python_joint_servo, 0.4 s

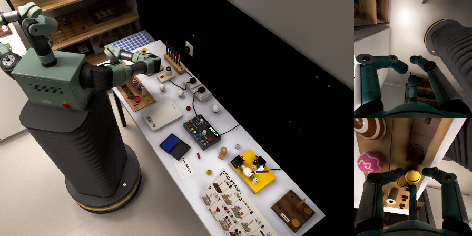R joints 61 29 -86 108 -151 106 104, 421 -101 39, 0 0 -100, -50 86 0, 45, tips 0 -30 147, 26 15 147, -26 15 147. L joints 102 61 -97 119 -118 110 -68, 419 301 267, 0 0 -100, -1 -100 0, 10, tips 0 0 147, 16 -10 109, -16 -10 108. Torso joints 396. Base. Camera -754 -710 1362, 57 11 -81, 18 -98 0
right.servo_j([1.070, 0.509, -1.503, 1.880, -2.631, 1.852, 1.821])
right.gripper.move(0.045)
right.move_thumb(0.000, -0.030, 0.147)
right.move_index(0.026, 0.015, 0.147)
right.move_middle(-0.026, 0.015, 0.147)
left.servo_j([1.785, 1.060, -1.693, 2.077, -2.067, 1.912, -1.183])
left.gripper.move(0.010)
left.move_thumb(0.000, 0.000, 0.147)
left.move_index(0.016, -0.010, 0.109)
left.move_middle(-0.016, -0.010, 0.108)
torso.move(0.396)
base.move(0.000, 0.000, 0.000)

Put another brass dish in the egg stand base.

right.servo_j([1.058, 0.507, -1.506, 1.870, -2.639, 1.839, 1.821])
right.gripper.move(0.043)
right.move_thumb(0.000, -0.028, 0.147)
right.move_index(0.024, 0.014, 0.147)
right.move_middle(-0.024, 0.014, 0.147)
left.move_index(0.016, -0.010, 0.108)
left.move_middle(-0.017, -0.010, 0.108)
